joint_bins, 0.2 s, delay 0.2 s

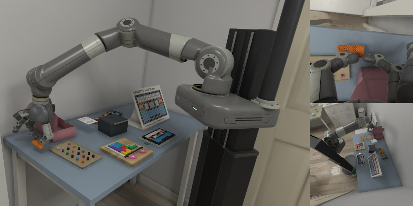R joints 53 77 52 80 122 -63 -91, 671 -258 48, 8 -10 -99, 63 -77 13, 7, tips 0 -17 158, 30 111 168, 0 13 160, -30 115 165. Torso joints 856. Base. Camera 564 683 527, -37 -88 -29, -93 35 13

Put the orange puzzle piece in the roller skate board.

139 111 128 174 81 146 134 0 128 128 128 128 128 128 128 128 128 128 128 128 128 128 128 128
